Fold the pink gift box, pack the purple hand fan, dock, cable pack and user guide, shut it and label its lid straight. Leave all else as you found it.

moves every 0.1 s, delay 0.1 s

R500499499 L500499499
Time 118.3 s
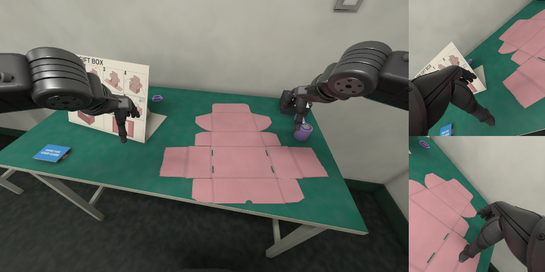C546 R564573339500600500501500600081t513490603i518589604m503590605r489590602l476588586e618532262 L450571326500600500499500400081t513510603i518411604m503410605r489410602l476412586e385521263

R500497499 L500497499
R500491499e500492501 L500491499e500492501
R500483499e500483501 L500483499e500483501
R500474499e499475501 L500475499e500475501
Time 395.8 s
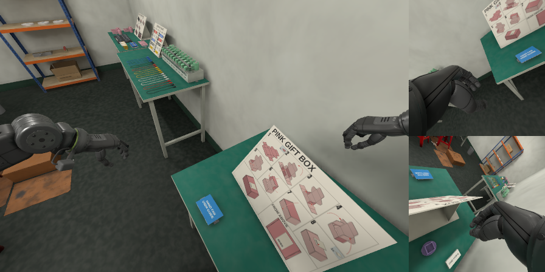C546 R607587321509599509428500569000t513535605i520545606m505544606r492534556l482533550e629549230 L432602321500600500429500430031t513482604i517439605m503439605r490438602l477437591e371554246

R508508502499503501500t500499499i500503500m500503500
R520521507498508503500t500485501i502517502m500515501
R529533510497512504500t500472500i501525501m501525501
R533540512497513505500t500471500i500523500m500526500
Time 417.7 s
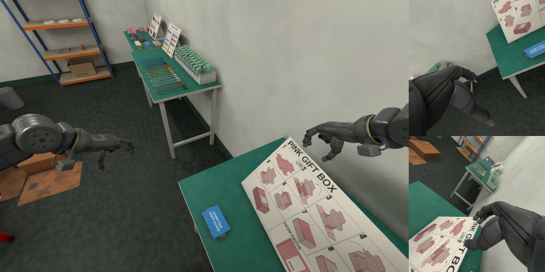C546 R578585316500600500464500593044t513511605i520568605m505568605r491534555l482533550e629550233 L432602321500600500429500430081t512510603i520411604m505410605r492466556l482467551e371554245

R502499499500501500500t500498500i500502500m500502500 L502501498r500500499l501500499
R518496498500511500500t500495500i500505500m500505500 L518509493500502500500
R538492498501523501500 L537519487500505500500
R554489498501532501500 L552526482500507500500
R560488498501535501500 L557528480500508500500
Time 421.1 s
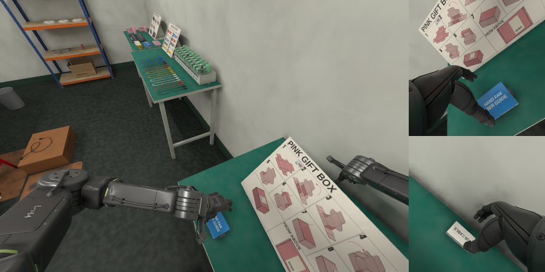C546 R641649328500600504589498546054t513506605i520572605m505573605r491534555l482533550e624570248 L511646294500600500410500456081t512510603i520411604m505410605r491466556l482467551e415591289

hold
R499499500
hold
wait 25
R501513499500502500500 L498516501
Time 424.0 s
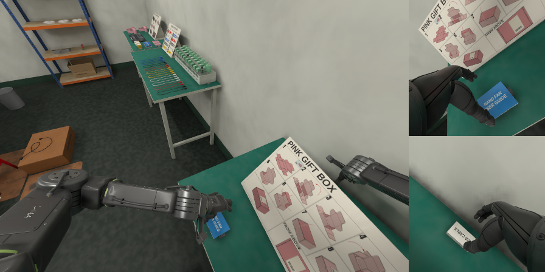C546 R641649329500600504589498546054t513506605i520572605m505573605r491534555l482533550e624571248 L511646294500600500410500456081t512510603i520411604m505410605r491466556l482467551e415591289

R504527499500504500500 L497531503
R505536499500504500500 L497541503
R504535500 L498539501
R501529500 L499532500
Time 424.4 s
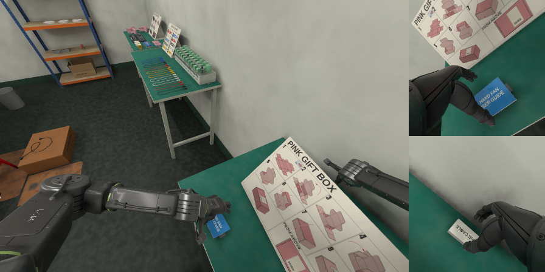C546 R642659329500600504590498543054t513506605i520572605m505573605r491534555l482533550e621577252 L510657296499600500410499456081t512510603i520411604m505410605r491466556l482467551e416597286

R500522499 L499524499
R499513499 L499514499
hold
hold
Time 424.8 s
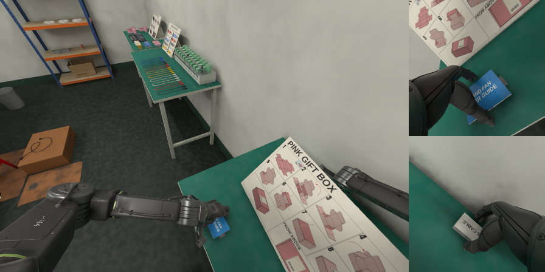C546 R643666329500600504590498543054t513506605i520572605m505573605r491534555l482533550e619581254 L510665296500600500410500456081t512510603i520411604m505410605r491466556l482467551e417600284

L499499499
hold
hold
hold
hold
R499498499
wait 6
Rt500501500m500499500 Lt500498501i500501501m500501501
Rt500505500i500495500m500495500 Lt500491501i500508501m500506500
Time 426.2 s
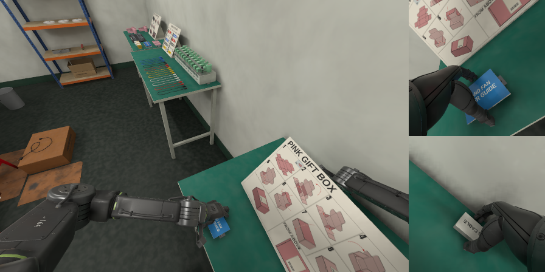C546 R643666329500600504590498543054t513506605i520572605m505573605r491534555l482533550e619581254 L510665296500600500410500456081t512510603i520411604m505410605r491466556l482467551e417600284

Lm500505500
Rt500505500m500495500 Lt500495501m500504500
Rt500504500i500495500m500495500 Li500504500m500505500
Rt500504500i500495500m500495500 Li500505500m500505500
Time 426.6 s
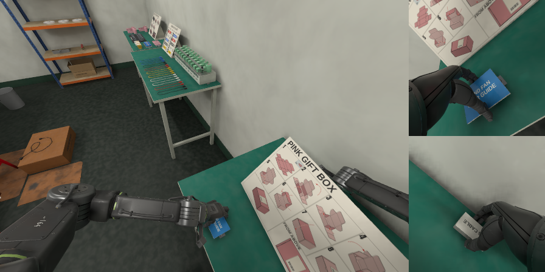C546 R643666329500600504590498543043t513511605i520567605m505567605r491534555l482533550e619581254 L510665296500600500410500456073t513503605i520419605m505416605r491466556l482467551e417600284

Rt500504500i500495500m500495500 Li500505500
Rt500504500i500494500m500495500 Lt500499499i500505500m500505500
Rt500499500i500499500m500495500 Lt500502500i500499500m500505500
Rt500504499i499497499m500498499 Lm500505500
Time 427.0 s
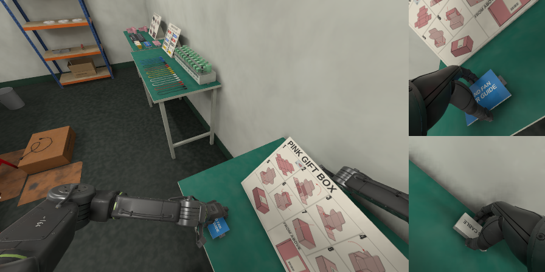C546 R643666329500600504590498543037t513513605i520563606m505562606r491534555l482533550e619581254 L510665296500600500410500456069t512504604i520423605m505423605r491466556l482467551e417600284

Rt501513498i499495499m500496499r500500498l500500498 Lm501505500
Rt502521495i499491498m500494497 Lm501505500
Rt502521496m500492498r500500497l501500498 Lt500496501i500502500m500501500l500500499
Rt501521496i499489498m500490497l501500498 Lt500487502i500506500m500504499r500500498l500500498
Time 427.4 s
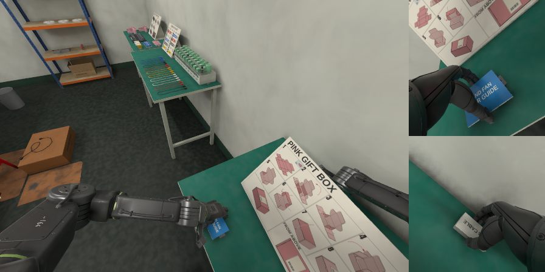C546 R643666329500600504590498543035t513515604i520563605m505562605r492534553l482533548e619581254 L510665296500600500410500456070t513507604i520422605m506426605r491466556l482467550e417600284

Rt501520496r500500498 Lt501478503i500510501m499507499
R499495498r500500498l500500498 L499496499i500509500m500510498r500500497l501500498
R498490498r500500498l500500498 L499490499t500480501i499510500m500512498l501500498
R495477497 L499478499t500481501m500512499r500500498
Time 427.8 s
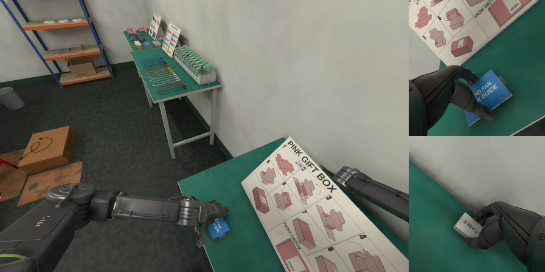C546 R643665329500600504590498543034t512515604i520562605m505562605r492534551l482533546e619580253 L510664296499600500410500456065t513503605i520425605m505425605r492466553l483467548e417599284

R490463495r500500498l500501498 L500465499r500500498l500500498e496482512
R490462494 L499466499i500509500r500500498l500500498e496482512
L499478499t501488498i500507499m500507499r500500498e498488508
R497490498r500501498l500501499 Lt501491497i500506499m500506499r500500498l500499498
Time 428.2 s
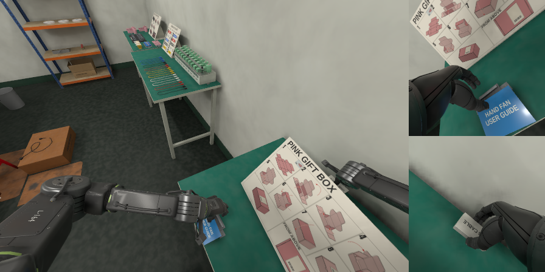C546 R640654327501600504590498543034t512515604i520562605m505562605r492534549l482534544e623573249 L510654296500600501410500456035t513484606i519435605m505437604r492467551l482467546e415594287

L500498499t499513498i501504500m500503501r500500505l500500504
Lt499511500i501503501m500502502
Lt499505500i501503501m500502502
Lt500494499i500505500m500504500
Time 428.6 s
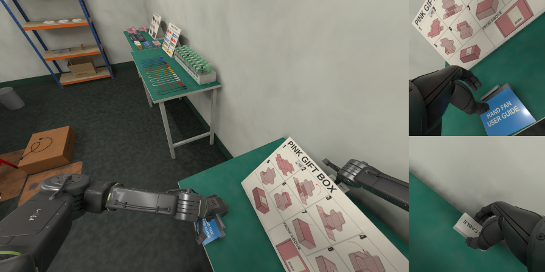C546 R640654327500600504590498543034t512515604i520562605m505562605r492535548l482535543e623573249 L510653295500600500410500456037t513490605i520440606m505441605r492467555l482467549e415594287

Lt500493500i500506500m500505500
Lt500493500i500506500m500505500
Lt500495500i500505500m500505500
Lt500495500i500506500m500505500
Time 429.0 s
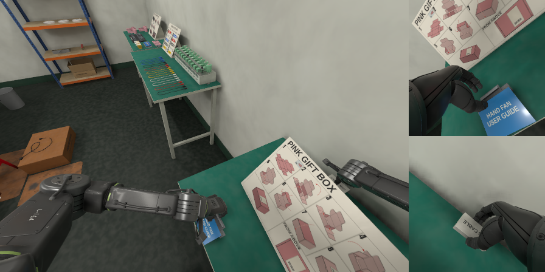C546 R640654327500600504590498543034t512515604i520562605m505562605r492535548l482535543e623573249 L510653295500600500410500456022t513481605i520447606m505447605r492467555l482467550e415594287

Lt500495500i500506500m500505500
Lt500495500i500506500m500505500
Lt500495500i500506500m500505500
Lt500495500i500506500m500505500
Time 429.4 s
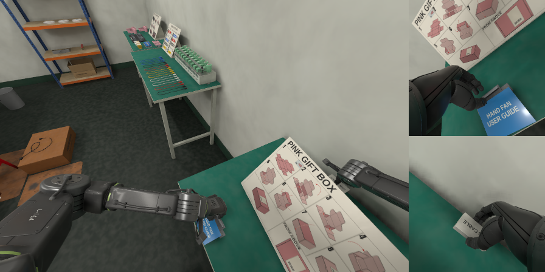C546 R640654327500600504590498543034t512515604i520562605m505562605r492535548l482535543e623573249 L510653295500600500410500456010t513476605i520453606m505452605r492467555l482467550e416594287

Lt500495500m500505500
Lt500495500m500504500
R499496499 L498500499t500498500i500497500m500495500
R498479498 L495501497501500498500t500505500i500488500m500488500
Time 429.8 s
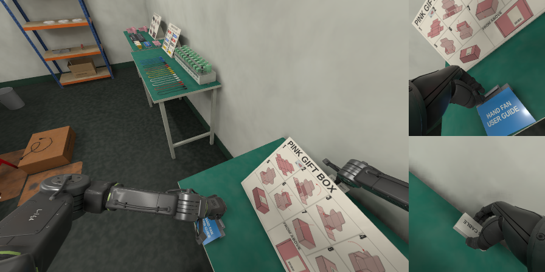C546 R640654327500600504590498543034t512515604i520562605m505562605r492535548l482535543e623573249 L510653295500600500410500456001t513471605i520457606m505456606r492467555l482467550e415594287

R496458498 L491503495502501495500t500511500i500484501m500483500
R495442497 L487505492503501493500t500516500i500481500m500482500
R495436496 L486506491504501492500t500518500i500479499m500481500
R496436497 L486506492504501492500t500519500i500479499m500481500
